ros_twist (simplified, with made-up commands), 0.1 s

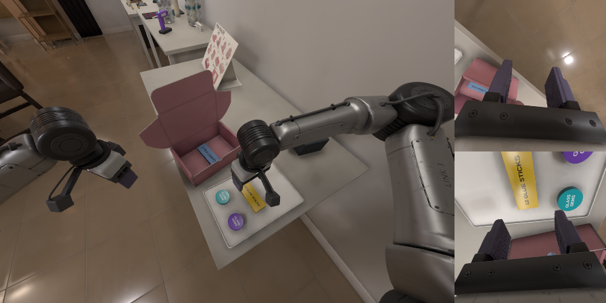R 389 -161 112, 1 0 -100, -17 99 0, 65. L 502 170 161, 0 0 -100, 68 73 0, 50. Base. Head -22 55. Camera 227 -28 534, 54 -22 -82, -37 -93 0

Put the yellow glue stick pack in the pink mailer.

right_twist: {linear: {x: -0.042, y: -0.016, z: -0.169}, angular: {x: 0.02, y: 0.00, z: -0.03}}
right_gripper: {position: 0.065}
left_twist: {linear: {x: 0.000, y: 0.000, z: 0.000}, angular: {x: 0.00, y: 0.00, z: 0.00}}
left_gripper: {position: 0.050}
cmd_vel: {linear: {x: 0.000, y: 0.000}, angular: {z: 0.00}}
head: {pan: 0.00, tilt: 0.00}
